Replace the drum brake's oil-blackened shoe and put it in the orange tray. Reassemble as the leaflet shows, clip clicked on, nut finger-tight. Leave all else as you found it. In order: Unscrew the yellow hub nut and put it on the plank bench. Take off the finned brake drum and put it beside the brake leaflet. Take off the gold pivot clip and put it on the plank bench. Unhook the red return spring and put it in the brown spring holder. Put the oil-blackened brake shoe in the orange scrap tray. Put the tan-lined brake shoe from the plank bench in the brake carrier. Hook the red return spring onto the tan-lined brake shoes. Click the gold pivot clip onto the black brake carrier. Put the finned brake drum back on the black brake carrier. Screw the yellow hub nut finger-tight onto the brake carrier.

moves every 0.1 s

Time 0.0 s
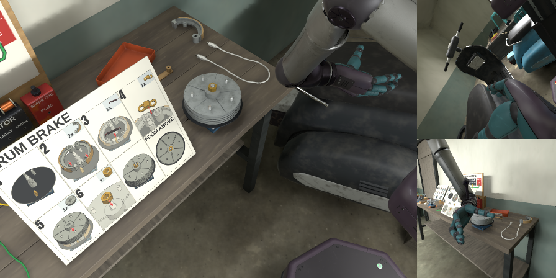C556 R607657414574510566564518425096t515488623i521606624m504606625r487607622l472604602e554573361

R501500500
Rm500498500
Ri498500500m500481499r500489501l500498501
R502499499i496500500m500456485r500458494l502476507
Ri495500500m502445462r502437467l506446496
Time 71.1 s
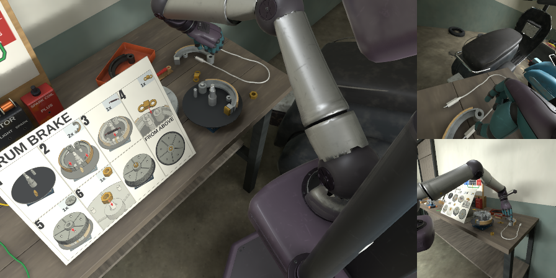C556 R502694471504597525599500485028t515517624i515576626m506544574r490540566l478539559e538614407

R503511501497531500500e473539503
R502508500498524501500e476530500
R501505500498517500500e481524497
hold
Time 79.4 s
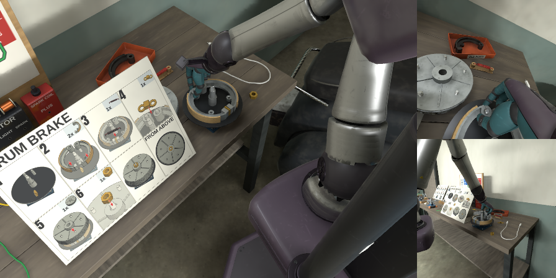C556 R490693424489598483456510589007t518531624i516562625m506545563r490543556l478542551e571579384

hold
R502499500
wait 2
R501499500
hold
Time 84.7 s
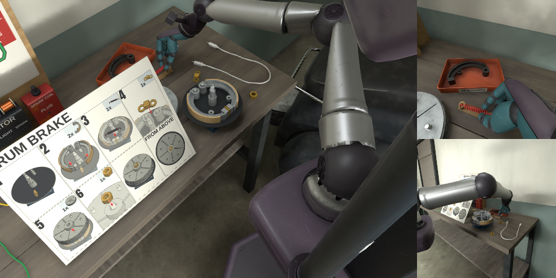C556 R465697457478587456428516568000t515534624i516555626m507544569r490540561l479540555e574633420

R514458489i502487495m500500497l500500498e516473492
R523453481m500500497r500501497l500500498e527467488
R534454471e539463483
R542459464500501499500m500500497r500501498l500501498e546463478
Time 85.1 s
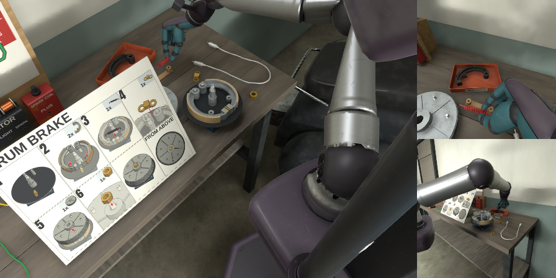C556 R473683451477587457429515569000t515534624i516555626m507544565r490541558l479540553e582622416

R548468459499501499500
R551476456
R553483454m500501499r500501499l500501499
R554488453499500500500e554477464
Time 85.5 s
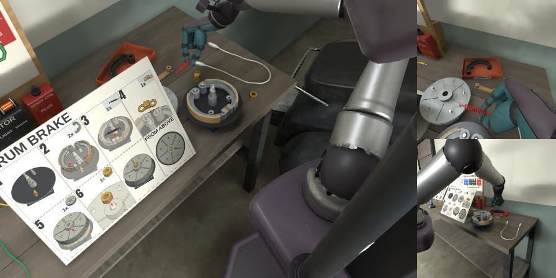C556 R489675436477587457430516570001t515534624i516554626m507545563r490542557l478541551e599611406

R555494453499501499500e553482461
R554499454e552488460
R551509456
R545517461499500500500
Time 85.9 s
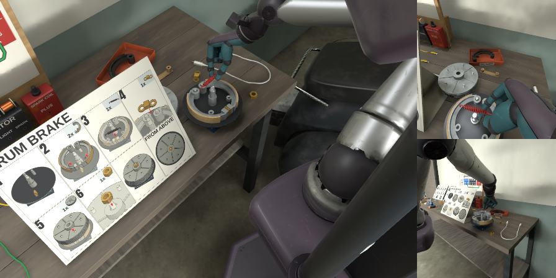C556 R507675421477587457431517570001t515534624i516554626m507545563r490542556l478541551e616605392

R530528473
R516533486499500500500
R505532495
R501525499
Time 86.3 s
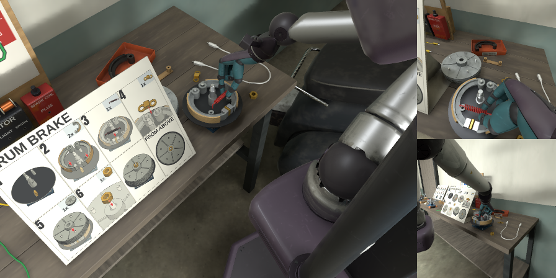C556 R512685416477587456431517570001t515534624i516554626m507545563r490542556l478541551e622606388

R500515499
hold
hold
hold
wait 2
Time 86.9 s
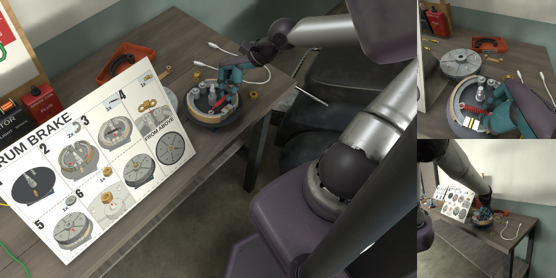C556 R512688416477587456431518570001t515534624i516554626m507545563r490542556l478541551e621607389

Rt503512497i502488496r499501499
hold
hold
R498502500501501501500
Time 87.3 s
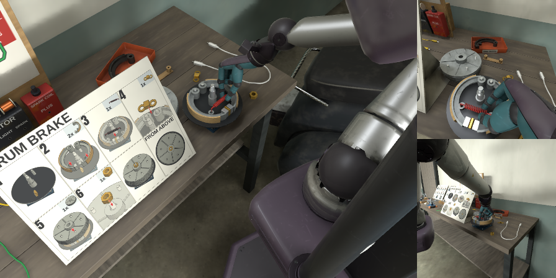C556 R512688416477587456431517570001t516534624i516555626m507545563r489543556l478542551e621607389

R497504501501502502500
R497505501
R499505500
R500506499
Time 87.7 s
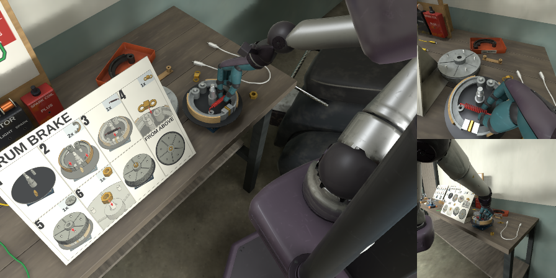C556 R511690417475587457432516572001t516534624i516555626m507545563r489543556l478542551e620607390

R501507499
R501507499e501505504
R500507499
hold
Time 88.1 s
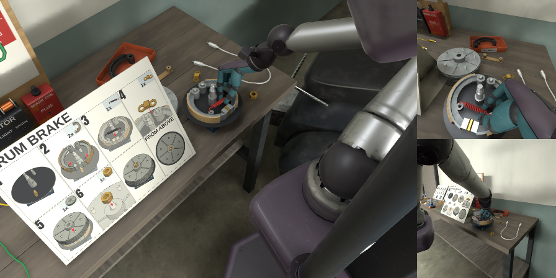C556 R511692417475587457432516572001t516534624i516555626m507545563r489543556l478542551e620608391

hold
Rt500511496
hold
hold
R500499499
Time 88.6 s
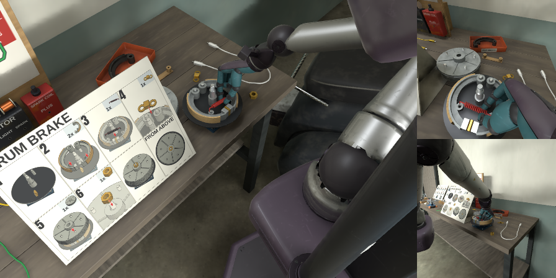C556 R511692417475587457432516572001t516534624i516554626m507545563r489543556l478542551e620609391

R500497499
R501497500500497500500
R502497500500494500500
R502498500500494501500
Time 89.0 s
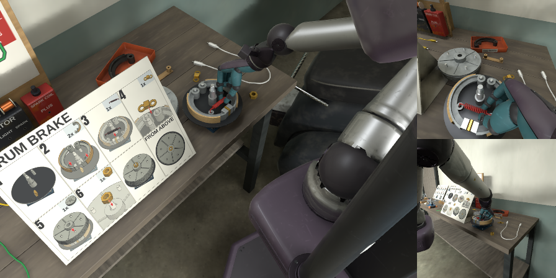C556 R511692417476587456430516570001t515534624i516554626m507545563r489543556l478542551e621610392

hold
R501499499500498500500
hold
hold
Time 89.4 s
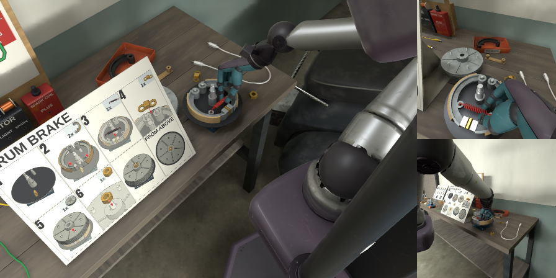C556 R512691417477587456428516567001t515534624i516554626m507545563r489543556l478542551e622612392

hold
R500500498501502500500
R499500498501503499500
R499501498503503498500
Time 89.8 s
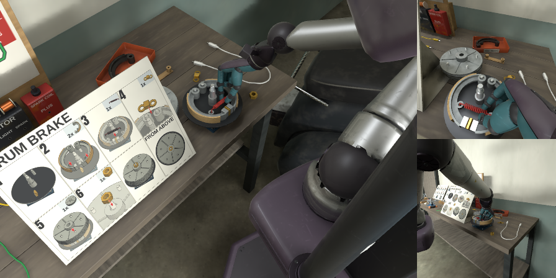C556 R512692417477587457429516569001t515534624i516554626m507545563r489543556l478542551e622611392

R499501498504501496500
R499502498505500496500
R499502498504500496500
hold
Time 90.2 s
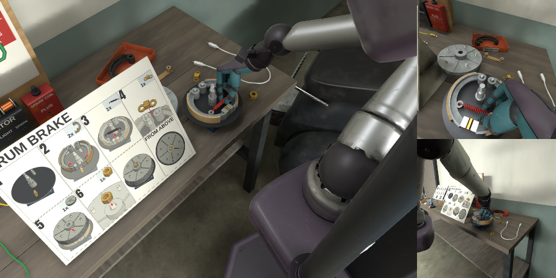C556 R511693417481590461430516570001t515534624i516554626m507545563r489543556l478542551e618605391

hold
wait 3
R500500498
R500501498
hold
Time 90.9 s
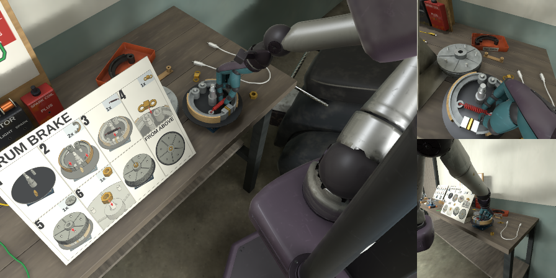C556 R511693416481590461430516570001t515534624i516554626m507545563r489543556l478542551e617604391

hold
R500501499t501509498i502491497
R500501500499500501500t500503499i500497499
R500501500498500502500t500499500i500501500
R500501500497501503500t500497500i499503500
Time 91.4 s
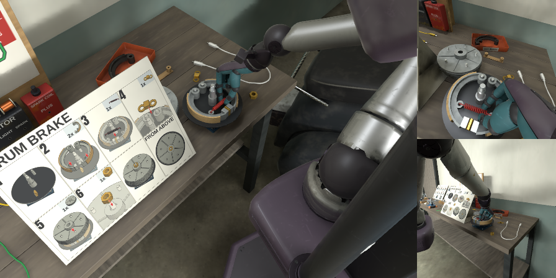C556 R511693417481590460430516570002t515533624i516555626m507545563r489543556l478542551e617605391

R501499500497501504500t500496500i500504500
R501496500496501504500
R502490500
R500486501499499501500t500497500
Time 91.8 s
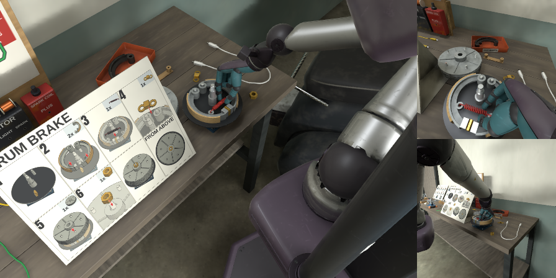C556 R511692417477587457430516570006t515531624i516558626m507545563r489543556l478542551e620609391

R494482510503494499500t500497500e498506505
R486482521508488497500t500500501i499504499m500499503r500498502l500499502e489509515
R480486531511483496500t500503500m500498504r500499504l500499503e480515525
R476491536513481496500t500504500i499503500m500499507r501497505l501498506e474516529
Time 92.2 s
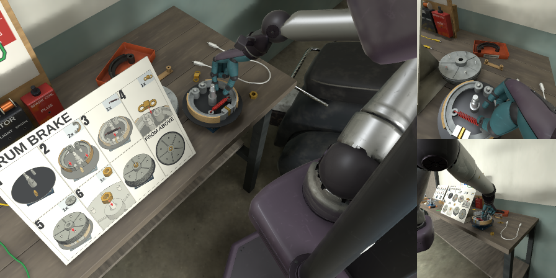C556 R508686423483590461423513563008t515529624i516561625m507544566r490542558l478541552e618611395

R475497538514481496500r500499506l500500504e471519530
R475500539515481497500r500500504l500500502
R475504539515481497500m500500502r500500504l500500502
R476507539515481498500m499500502r500500502
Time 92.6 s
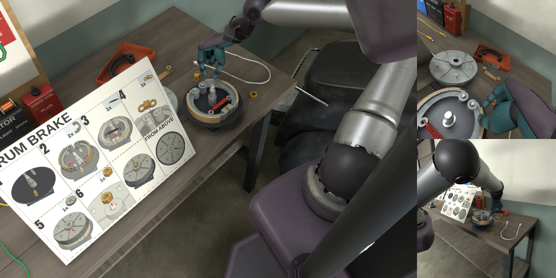C556 R501686436495596473412508546006t515532624i515562626m507544571r490541564l478540556e609618405

R476512538515481499500r500500502
R478517536515481500500m500500502l501500502e472530523
R481522531515482500500m500500502r500500501e478531519
R485526524514484501500m500500502
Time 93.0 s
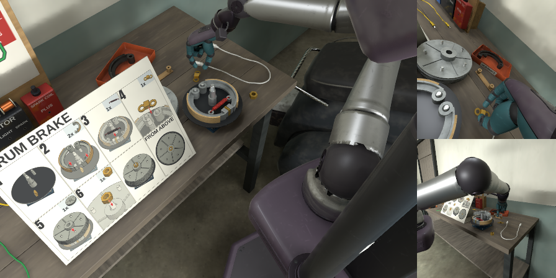C556 R494692450500599489404503527006t515532624i515562626m506543573r490541566l479540559e600627413

R491525515511487501500l500499501
R495521507508491501500
R498512502505494501500
hold
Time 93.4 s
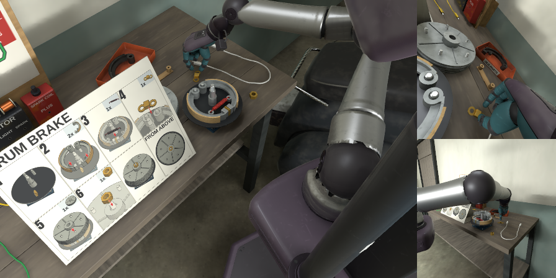C556 R491699454500600499401501514006t515532624i515562626m506543574r490540566l478539560e597633415

hold
R501500499
hold
hold
R501507500500501500500t500495501i500505500
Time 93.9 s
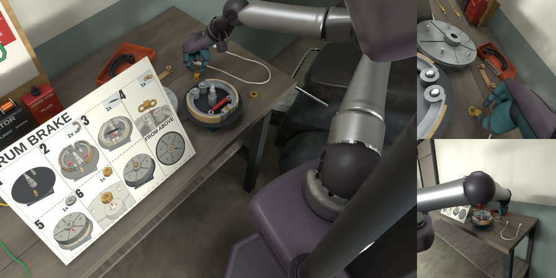C556 R491700454500600500401500513006t515532624i515562626m506543574r490540566l478539560e597634415

R501514500
R501518500t500495500
R501517500
R501511500
